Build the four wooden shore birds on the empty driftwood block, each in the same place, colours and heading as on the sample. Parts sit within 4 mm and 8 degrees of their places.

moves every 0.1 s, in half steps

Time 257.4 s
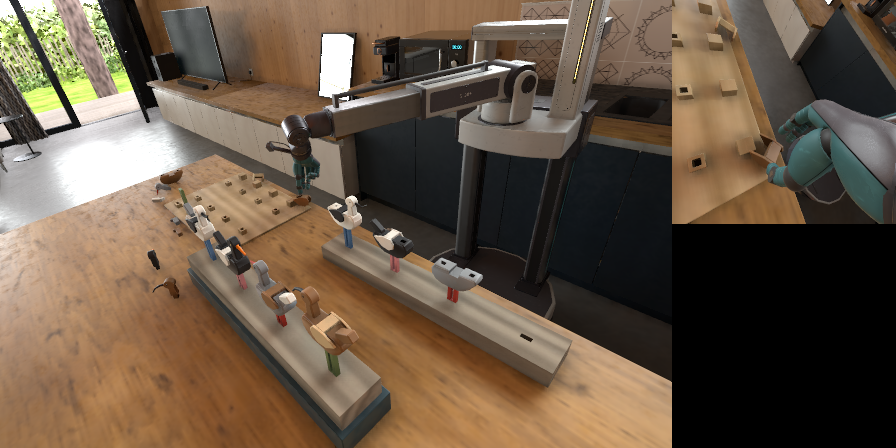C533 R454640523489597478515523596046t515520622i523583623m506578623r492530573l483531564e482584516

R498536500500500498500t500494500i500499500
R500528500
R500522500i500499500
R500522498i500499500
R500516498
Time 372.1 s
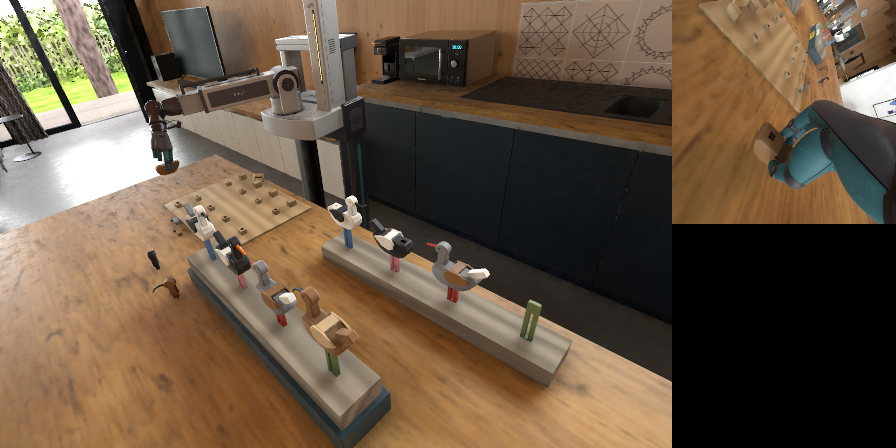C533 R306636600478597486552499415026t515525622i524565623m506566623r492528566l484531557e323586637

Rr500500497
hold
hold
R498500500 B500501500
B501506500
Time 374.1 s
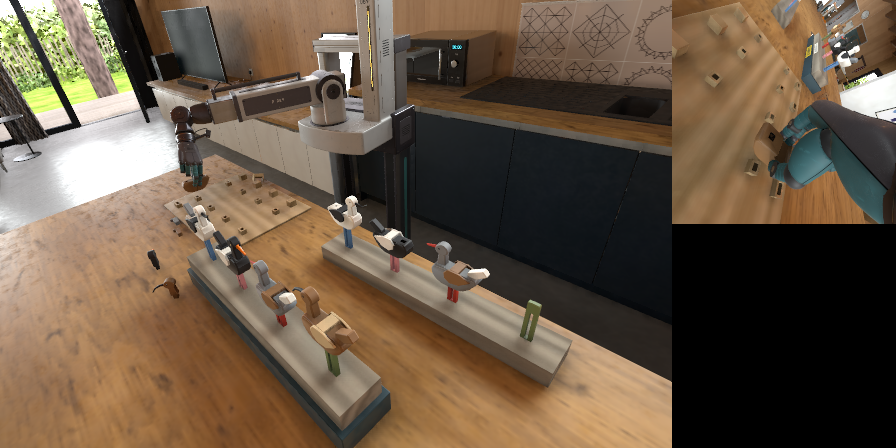C533 R358634543479597486552499415026t515525622i524565623m506566623r492528565l483531557e375584581

B508571500
B507572500
B507572500
B507569500
B507566500
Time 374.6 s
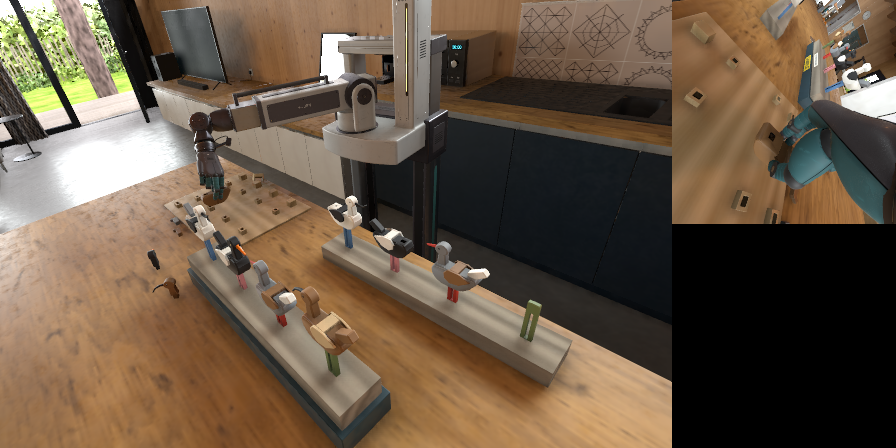C533 R385634514479597486552499415026t515525622i524565623m506566623r492528565l483531557e401584552

B507564500
B506562500
B505556500
B506553500
B505548500
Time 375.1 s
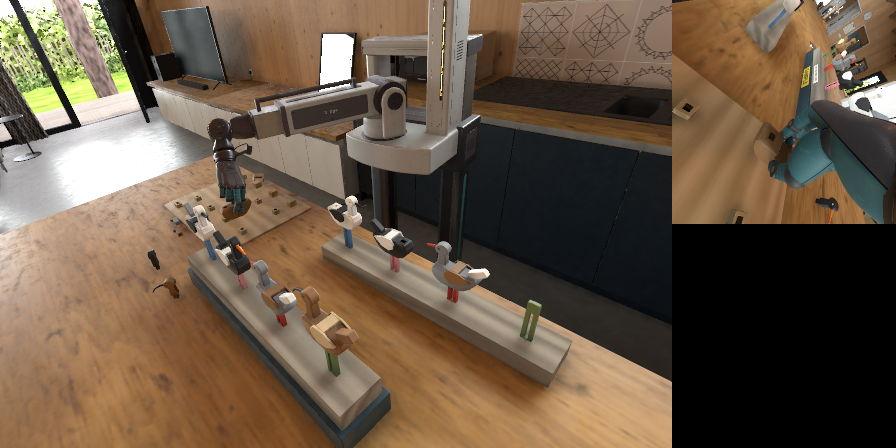C533 R408634490479597486552499415026t515525622i524565623m506566623r492528565l483531557e424584528

B504543500
B504537500
B504531500
Rt502513496m500496499 B503525500
B502519500
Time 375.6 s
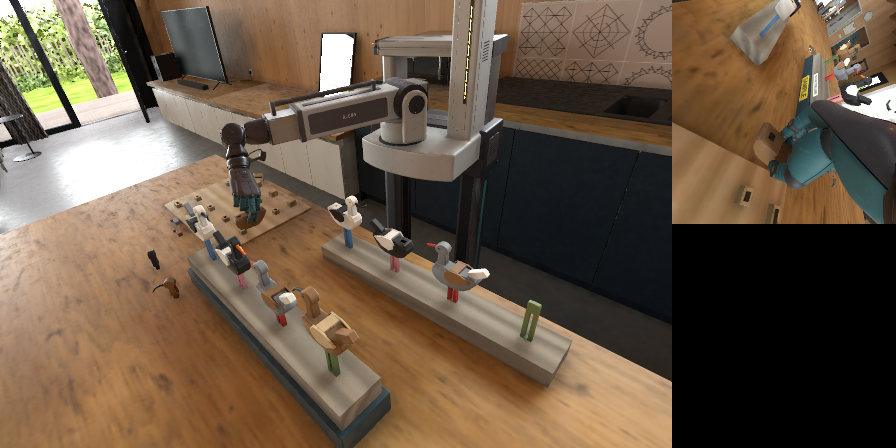C533 R421634476479597486552499415026t515525622i524565623m506566623r492528565l483531557e437584514

B501513500
hold
hold
hold
hold
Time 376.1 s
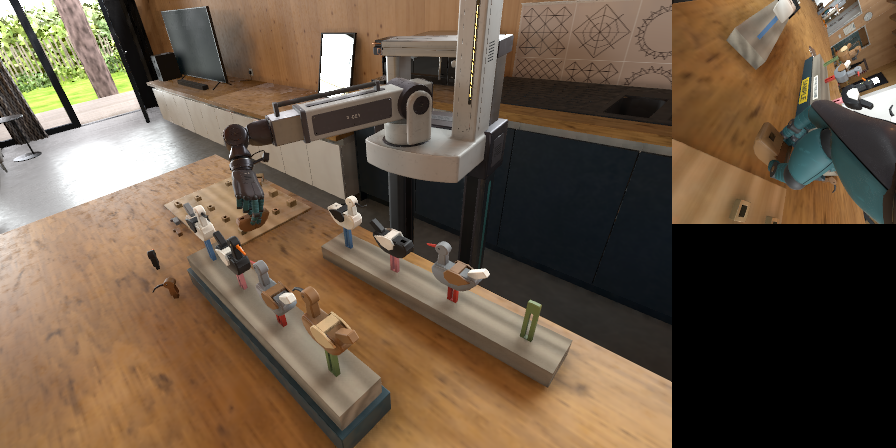C533 R423634474479597486552499415026t515525622i524565623m507566623r492528565l483531557e439584511

hold
R519494483500506500500
R537486462500512500500
R544480439500516500500
R541478421500520500500
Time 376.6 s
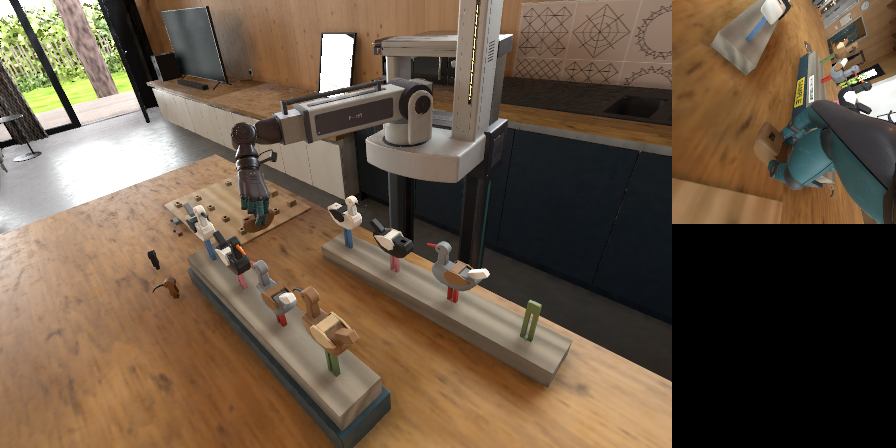C533 R428632468478597488547499412026t515525622i524565623m507566623r492528565l483531557e447582506

R538476408500522500500
R536474404500522500500
R540474404498520500500
R546474407498520500500
R552474411498520500500
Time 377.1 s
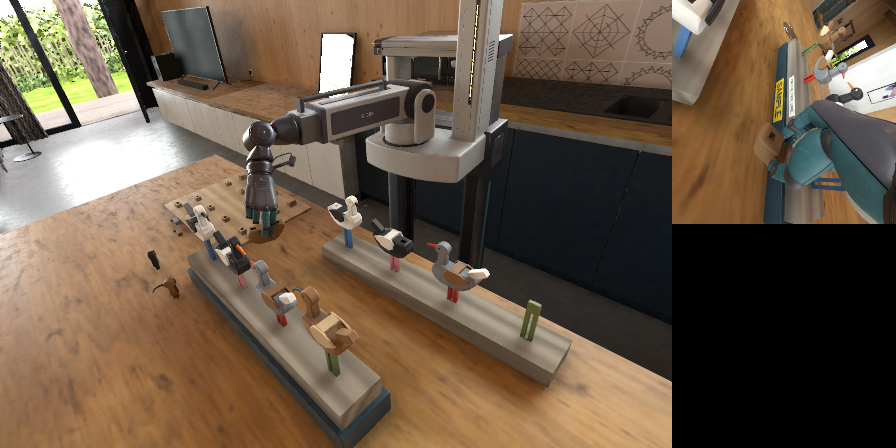C533 R441624441476597494527501404026t515525622i524565623m507566623r492528565l483531557e461576485

R558474412498520500500
R562474418498518500500
R567474422498518500500
R573476429498518500500
R577474433498516500500
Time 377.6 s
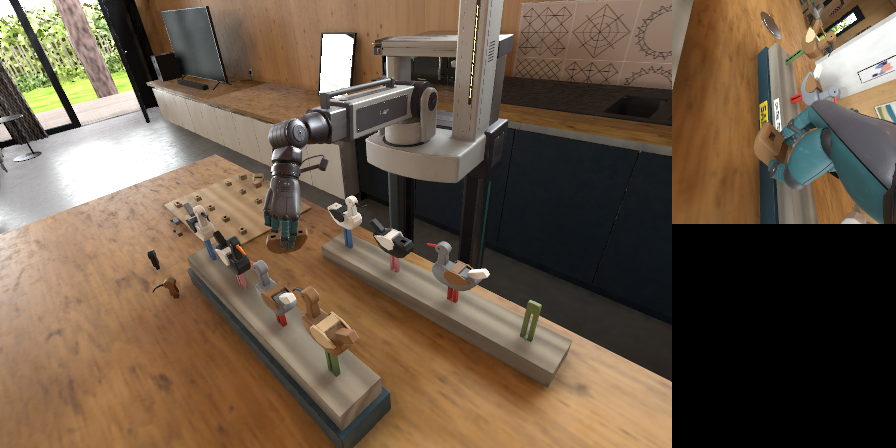C533 R459618419475597498508500400026t515525622i524565623m507566623r492528565l483531557e480571467

R580474437498516500500
R584476443500518500500
R587474452500518500500
R591474456498518500500
R591476462498518498500
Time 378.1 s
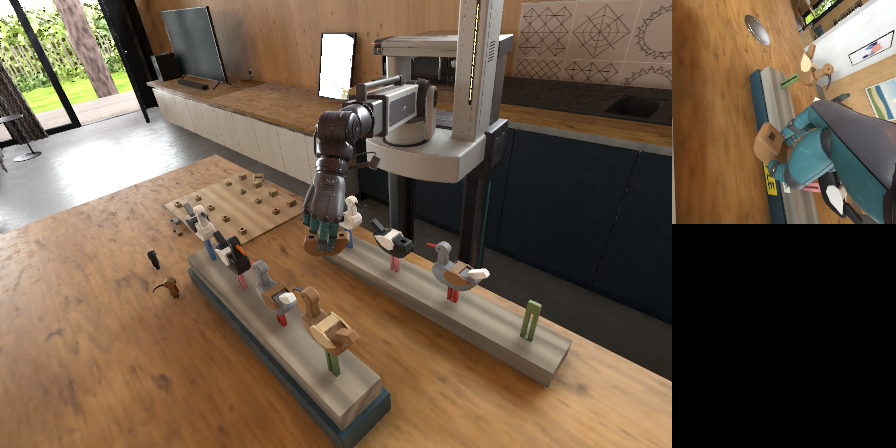C533 R481611405474597502493501400026t515525622i524565623m507566623r492528565l483531557e504565454

R594474468500518498500
R598474476500520498500
R599476485500520498500
R599474490500522500500
R599474490500524500500
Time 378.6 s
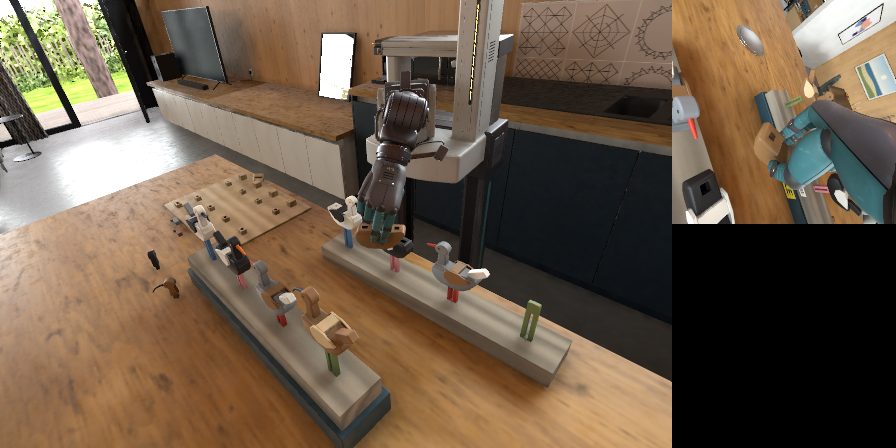C533 R511603398476597507472500404026t515525622i524565623m507566623r492528565l483531557e530559447

R594476480500522498500
R590476466500522498500
R585482452500524498500
R582490441500522498500
R580502435500522498500
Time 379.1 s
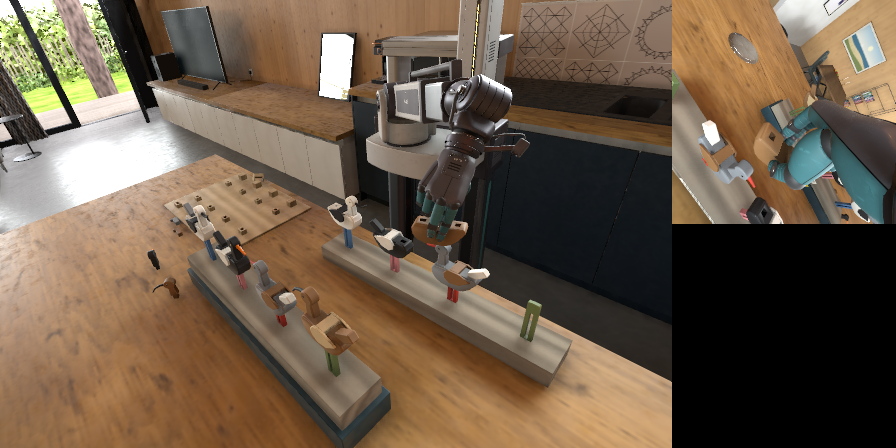C533 R537598388478597512451500413026t515525622i524565623m507566623r492528565l483531557e555554432

R578514435500522498500
R578520437502522498500
R578522437500522498500
R576524441500520498500
R572526445500518498500
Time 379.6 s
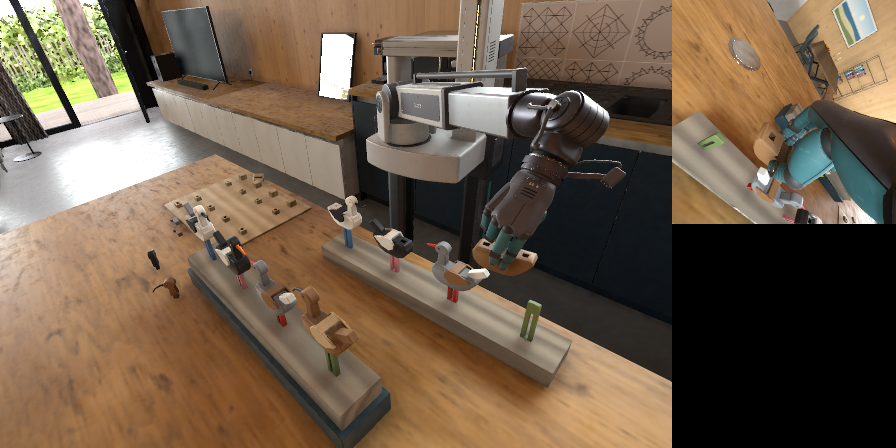C533 R560604371482597517433501425026t515525622i524565623m507566623r492528565l483531557e578558409

R559526452500516500500
R545528463500512500500
R523532479500508498500
R507530492
R498520500
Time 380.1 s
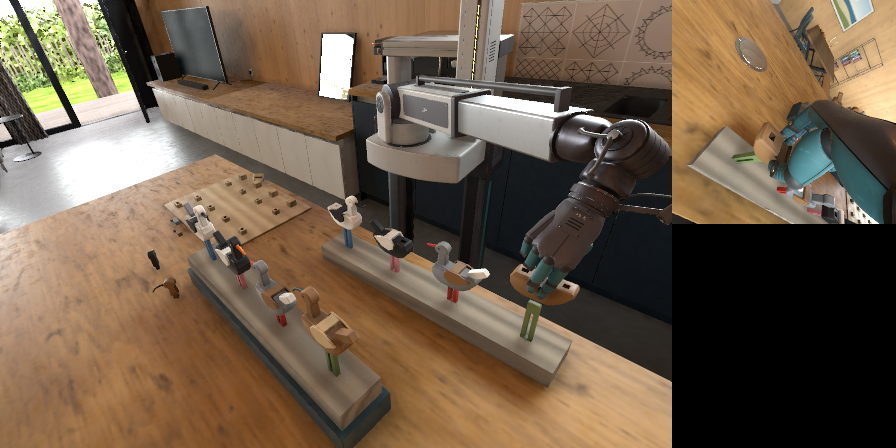C533 R571612363484597519426502433026t515525622i524565623m507566623r492528565l483531557e589564398

hold
hold
hold
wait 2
R496498498
hold
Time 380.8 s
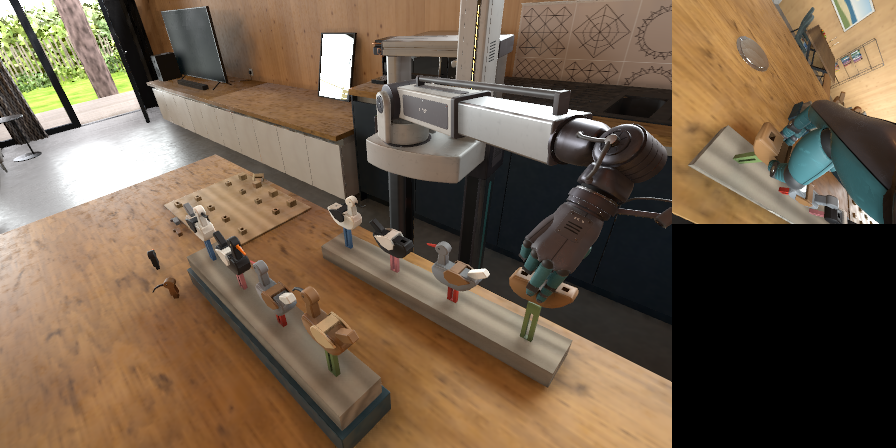C533 R570613362484597519426502432026t515525622i524565623m507566623r492528565l483531557e589565398

R496498500
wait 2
R498504500500500504500
R498508502
R498508502500500502500
R496508500
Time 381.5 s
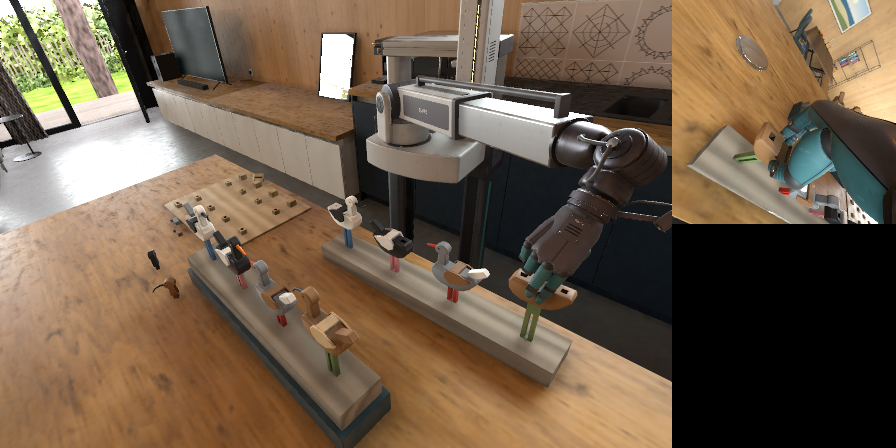C533 R570614363482597519426500432026t515525622i524565623m507566623r492528565l483531557e589567399

R496508500
R496508500
R496508500
R498508500
R498504500
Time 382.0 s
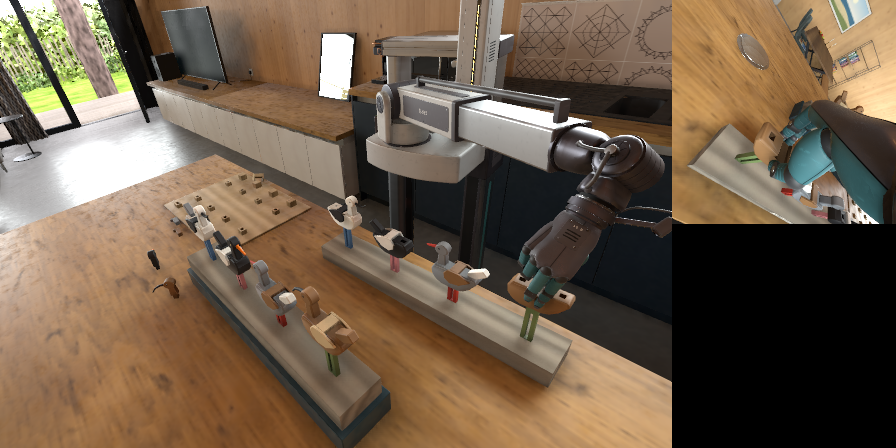C533 R570617363482597519426500432026t515525622i524565623m507566623r492528565l483531557e589569399

hold
hold
R496502500
R496506500
R498506500
